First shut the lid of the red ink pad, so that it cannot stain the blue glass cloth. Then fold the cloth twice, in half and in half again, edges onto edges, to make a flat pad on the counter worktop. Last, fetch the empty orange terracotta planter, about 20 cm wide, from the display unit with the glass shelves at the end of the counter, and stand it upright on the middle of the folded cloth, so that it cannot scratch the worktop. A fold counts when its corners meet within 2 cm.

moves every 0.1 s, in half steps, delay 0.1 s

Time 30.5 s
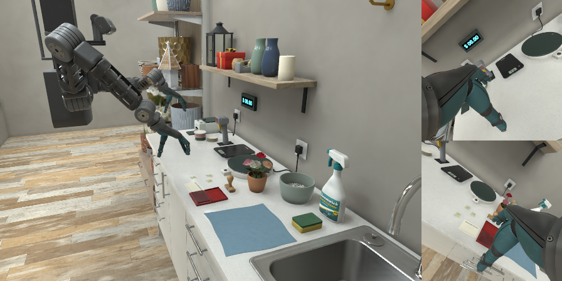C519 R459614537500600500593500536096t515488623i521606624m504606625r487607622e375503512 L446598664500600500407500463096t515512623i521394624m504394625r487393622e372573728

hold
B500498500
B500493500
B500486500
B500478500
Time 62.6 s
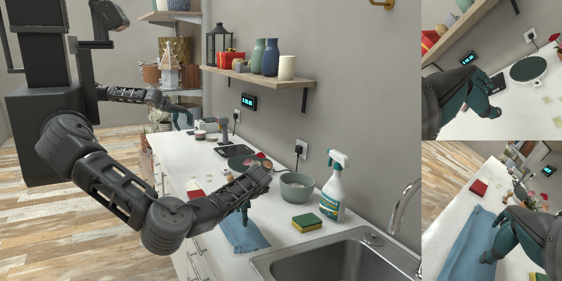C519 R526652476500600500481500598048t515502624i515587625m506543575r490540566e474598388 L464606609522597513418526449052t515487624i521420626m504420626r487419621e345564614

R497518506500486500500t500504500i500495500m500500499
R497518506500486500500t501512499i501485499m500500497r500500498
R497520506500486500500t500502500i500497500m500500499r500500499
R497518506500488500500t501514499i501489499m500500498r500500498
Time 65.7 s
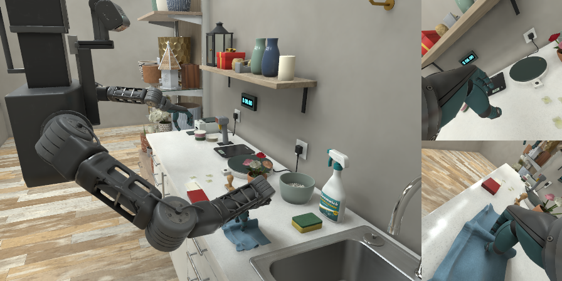C519 R525663478500600500464500593008t514527624i516558626m506543575r490540566e475603395 L464606609522597513418526449052t515487624i521420626m504420626r487419621e345564614

Rt501504500i501494500
Rt500504500i500494499
Rt500505500i500494499
Rt500505500i500494498
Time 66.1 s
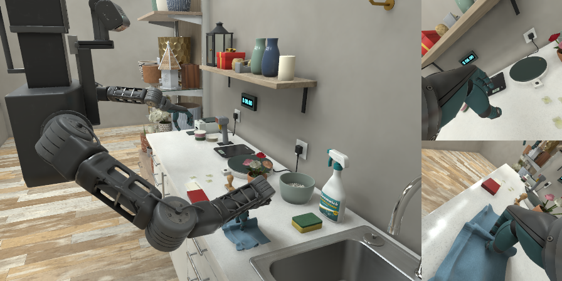C519 R525663478500600500464500593002t515530624i517552626m506543575r490540566e475603395 L464606609522597513418526449052t515487624i521420626m504420626r487419621e345564614

Rt501506500i501496499
Rt500502500i500498500
Rt501509498i501494498m500500499r500500499
Rt502516495i503486494m500500497r500500497
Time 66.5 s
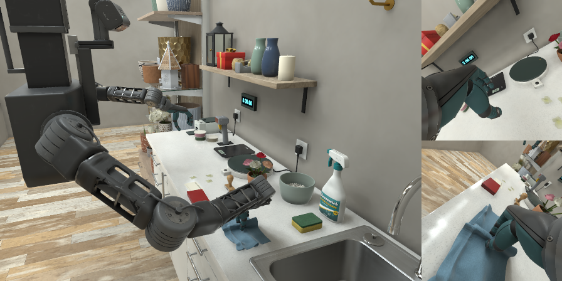C519 R526663478500600500464500593000t515532625i517550625m506543575r490540566e475603395 L464606609522597513418526449052t515487624i521420626m504420626r487419621e345564614

Rt502522493i503482492
Rm500500497r500500497
Rm501500497r500500497
Rt502522493m501500497
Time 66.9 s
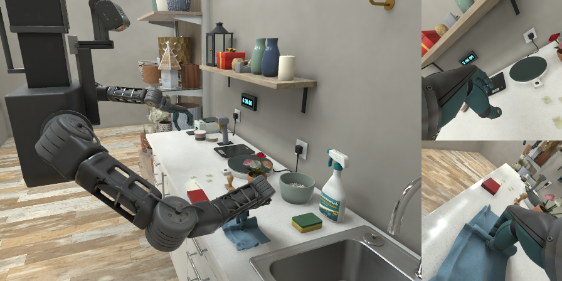C519 R526663478500600500464500593000t515533625i518547624m506543571r490540562e475603395 L464606609522597513418526449052t515487624i521420626m504420626r487419621e345564614

Ri502483492m500500497r500500497
Rm500500497
Rm500500497r500501497
R494498500499504499500m500500497
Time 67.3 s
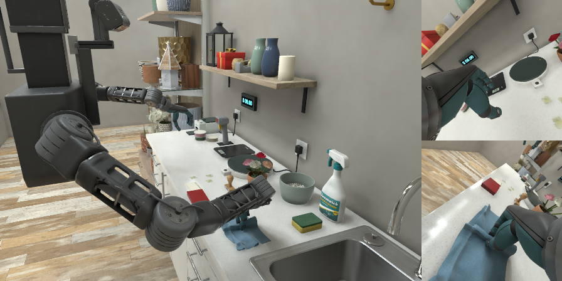C519 R526663478500600500464500593000t515533625i518547624m506543567r490540559e475603395 L464606609522597513418526449052t515487624i521420626m504420626r487419621e345564614

R494476500494512497500m500500497r500501498
R496446499491522495500m500501498r500501498
R501420496488528492500m500501498
R505410486485526492500m500501499r500501499
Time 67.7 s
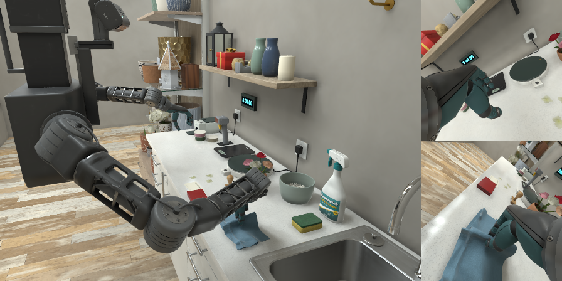C519 R525655478503600495475506597000t515533625i518547624m506544564r490542556e475600392 L464606609522597513418526449052t515487624i521420626m504420626r487419621e345564614

R509408473481514491500m500501499
R516416458478504491500
R523432445475500491500
R524456444477500493500
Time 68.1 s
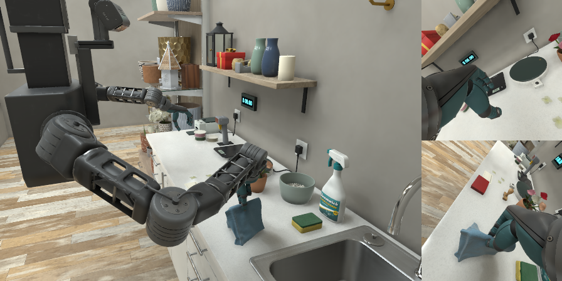C519 R527637470508598480485521597000t515533625i518547624m506545563r490543556e477592387 L464606609522597513418526449052t515487624i521420626m504420626r487419621e345564614

R520480451481500494500
R514496467488500495500
R505502486494500497500
hold
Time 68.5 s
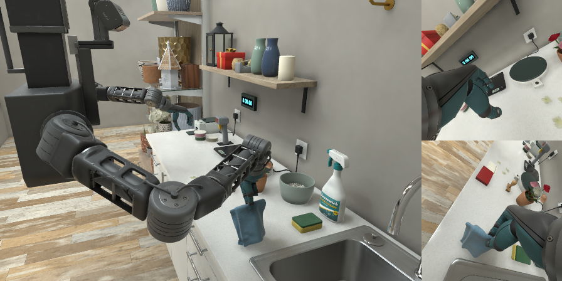C519 R531633461512594469486532594000t515533625i518547624m506545563r490543556e478587384 L464606609522597513418526449052t515487624i521420626m504420626r487419621e345564614

hold
R500500500
hold
hold
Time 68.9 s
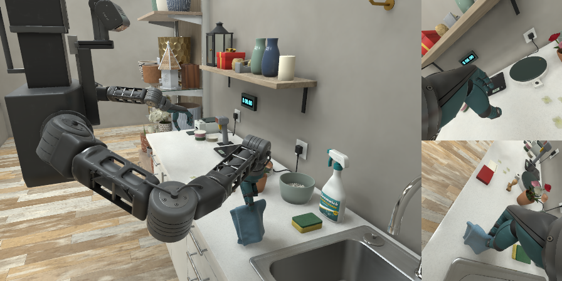C519 R531633461512594469486533593000t515533625i518547624m506545563r490543556e478587384 L464606609522597513418526449052t515487624i521420626m504420626r487419621e345564614

hold
hold
hold
hold
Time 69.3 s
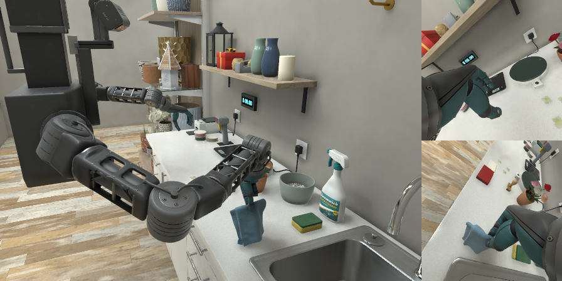C519 R531633461512594469486533593000t515533625i518547624m506545563r490543556e478587384 L464606609522597513418526449052t515487624i521420626m504420626r487419621e345564614

hold
R500502500499500499500
R499506507493500496500e508494510
R497512516484500494500
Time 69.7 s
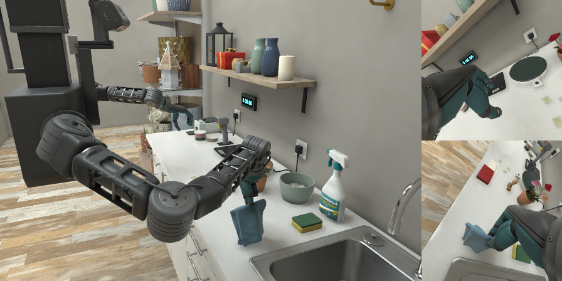C519 R531633461513594468486534593000t515533625i518547624m506545563r490543556e478587384 L464606609522597513418526449052t515487624i521420626m504420626r487419621e345564614

R492520530478502491500
R485530543478502491500t502522493
R481534553481500491500
R479534556487500494500
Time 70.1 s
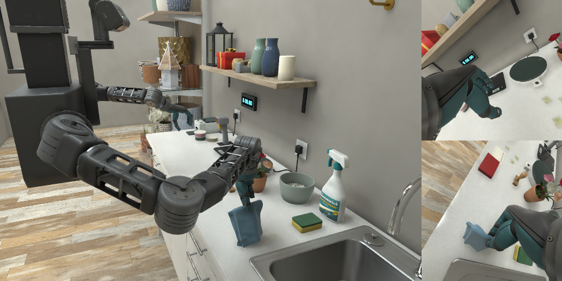C519 R529638467518587454489548587000t514533625i518548625m506545563r490543556e481587391 L464606609522597514418526449052t515487624i521420626m504420626r487419621e345564614

R476536556490500496500
R476538554493500496500
R479540553494500497500
R480540552
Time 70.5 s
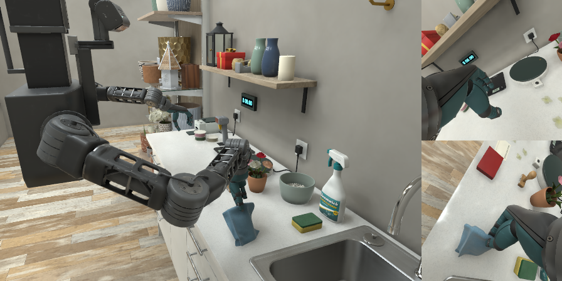C519 R525646479520583448491555583000t514534625i518548625m506545563r490543556e483591403 L464606609522597514418526449052t515487624i521420626m504420626r487419621e345564614

R478542551499500499500
R480544549
R481546548
R481544548
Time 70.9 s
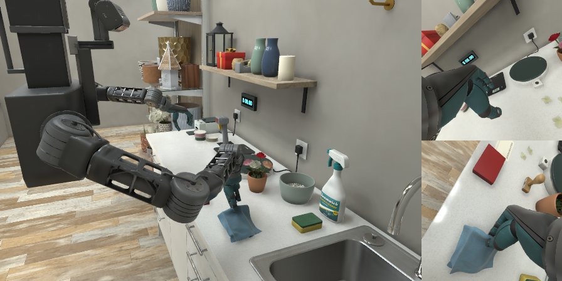C519 R521655490521582446491556582000t514534625i518548625m506545563r490543556e483595413 L464606609522597514418526449052t515487624i521420626m504420626r487419621e345564614

R480538549
R480530549e495506544
R482518541
R489508530
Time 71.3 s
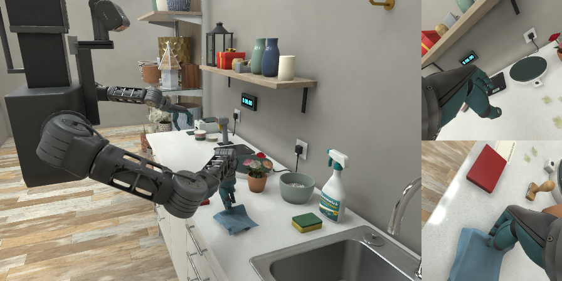C519 R516663500521582446491556582000t514534625i518548625m506545563r490543556e481598423 L464606609522597514418526449052t515487624i521420626m504420626r487419621e345564614

R494504516
hold
hold
hold
